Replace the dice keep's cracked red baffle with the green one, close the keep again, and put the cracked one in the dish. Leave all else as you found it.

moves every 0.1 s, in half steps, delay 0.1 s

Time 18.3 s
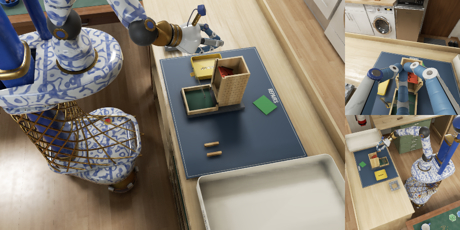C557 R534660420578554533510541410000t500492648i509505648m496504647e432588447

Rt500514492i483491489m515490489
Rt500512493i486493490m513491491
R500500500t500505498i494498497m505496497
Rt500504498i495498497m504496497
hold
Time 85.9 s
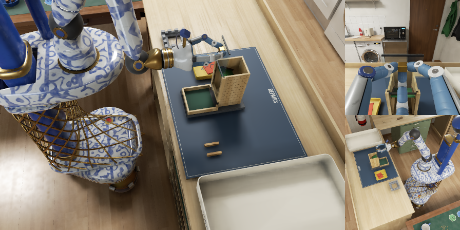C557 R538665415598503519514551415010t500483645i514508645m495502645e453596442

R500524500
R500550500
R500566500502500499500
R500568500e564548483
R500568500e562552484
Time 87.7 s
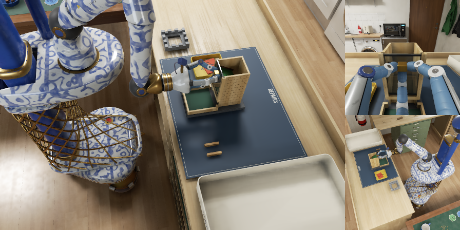C557 R538692415598502519515550415011t500482646i516508646m495502645e475615434

Rt500498500i501501500m498501500
Rt500498500i501501500m497502500
R494500500t500494500i505503500m493504501
R471496496500500503500t500488500i510506500m483510501
R447492493498498510500t500484501i515509501m478513502
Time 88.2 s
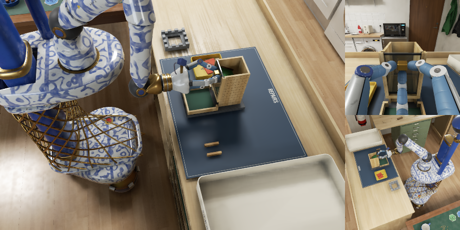C557 R536692415598503519515550415026t500475646i521511646m488506646e474615433

R446484498488486536500t500482501i517510501m477514501
R460478508480476566500t500482500i517510500m480512500
R467476517473472586500t500482500i517510500m482511500
R469478529471472593500t500482500i517510500m483510500
R469488560470482585500t500482500i517510500m483510500
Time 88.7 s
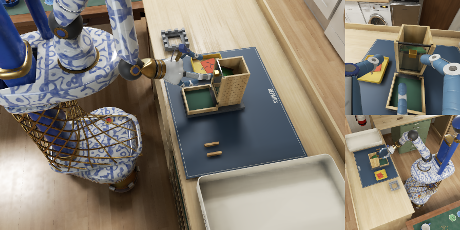C557 R524689419576557531506541409088t500446647i546526647m457525647e449593446

R470500595469490575500t500482500i516509500m483510500
R471508621472496563500t500481500i516509500m484510500
R476514627475500555500t500484500i515509500m484509500e455488546
R480522629481506545500m488507499
R480530629484510540500t500495499m493504499
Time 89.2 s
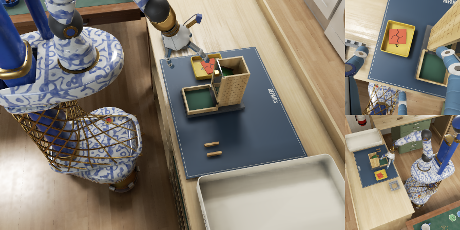C557 R516692447535592516492519402142t500420647i570541647m432539647e432587459

R482534628487514534500
R485536628492518531500t500499500
R486538629492518528500
R486540627493518526500e530538600
R486546619494516524500
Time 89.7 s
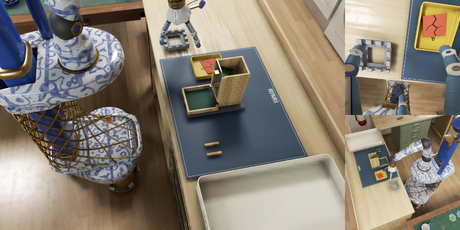C557 R512702480510599503474506403142t500418647i571541647m429541646e438593480

R488550604494516521500
R493554566496510514500
R496550527501504507500
R500530503
hold
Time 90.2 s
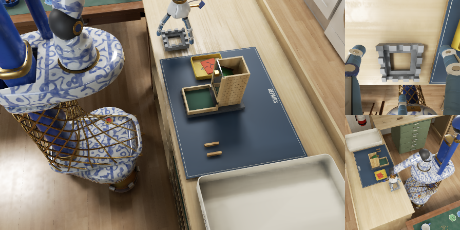C557 R509714494499600500467499406142t500418647i571541647m429541646e445602494

hold
hold
hold
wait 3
R495516504t500506500i495497500m505497500
R491534508500498500500t500512500i490494500m510494500
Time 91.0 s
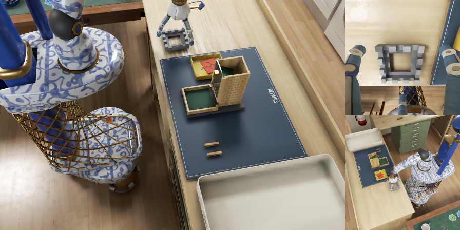C557 R509714494500600500467500406142t500418647i571541647m429541647e445602494

R492550506t500511500m510494500
R496552501t500509499i492495499m510494499
R497538500t500506500i491495500m510494500
R500518500t500506500i491495500m510494500
R500506500t500497501i497498501m503498501
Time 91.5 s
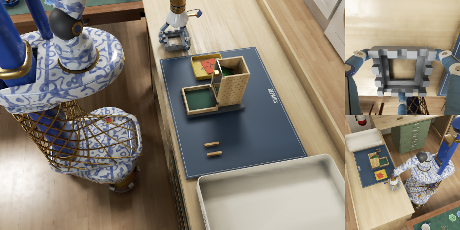C557 R508725495500600500468500405117t500432647i557534647m445532646e450606497

Rt500505502i489492501m510494501
Rt500513502i481487501m518490500
Rt500518502i479486501m519489500
Rt500520501i476483498m521489498
Rt500522500i477481498m518490498
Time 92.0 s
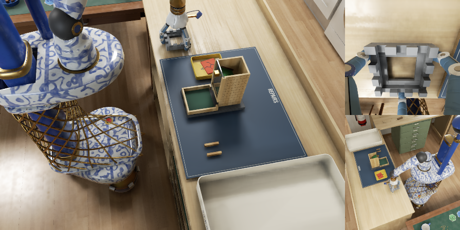C557 R508725495500600500468500405109t500432648i553533647m451528647e450606497

Ri479480498
Rt500520500i480479498m515490498
Ri480478498
hold
Ri480477498m513490499
hold
R500494500i480477498m512490499
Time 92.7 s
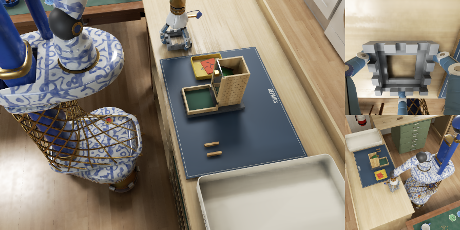C557 R508726495500600500468500405107t500431646i554532647m454526647e450606497

R500468500
R500438500t501521501i481476498m511491499
R499414498
R503402495
R512400477t501521502m509491499
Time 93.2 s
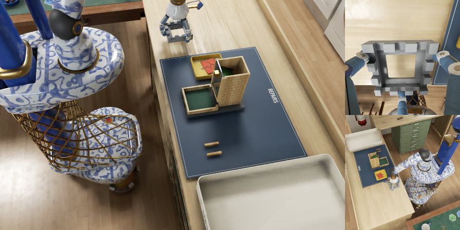C557 R508709495500600500468500405107t500430646i555530647m455526647e442599492

R525404458
R537414435
R547426419t501522502m508491499
R552436407497502500500t501522501
R557442403t501522501
